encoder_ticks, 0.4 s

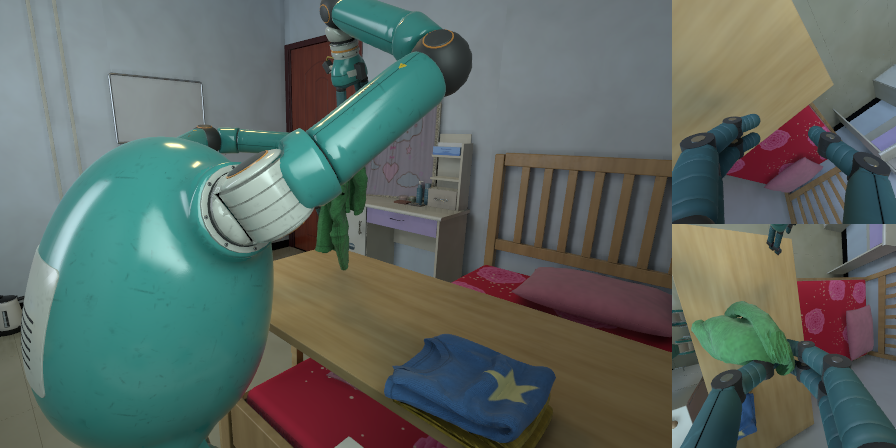R joints 132 52 -58 96 104 -101 82, 428 -28 1299, 42 16 -89, 91 -8 42, 0, tips 0 -9 146, 12 5 147, -12 4 148. L joints 101 72 -81 94 85 -71 -86, 596 282 1012, 37 2 -93, 62 74 27, 53, tips 0 36 145, 12 -34 147, -12 -34 147. Torso joints 463. Base. Camera -234 -667 1273, 66 71 -24, 73 -68 1
3546,2637,1383,3137,3229,898,2981,0,0,-9,146,12,5,147,-12,4,148,3196,2871,1129,3119,3017,1235,1071,53,0,36,145,12,-34,147,-12,-34,147,463,0,0,2048

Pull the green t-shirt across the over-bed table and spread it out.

3565,2626,1369,3136,3252,881,3153,0,0,4,141,12,-3,144,-12,-7,143,3196,2871,1129,3119,3017,1235,1070,53,0,36,145,12,-34,147,-12,-35,147,463,0,0,2048
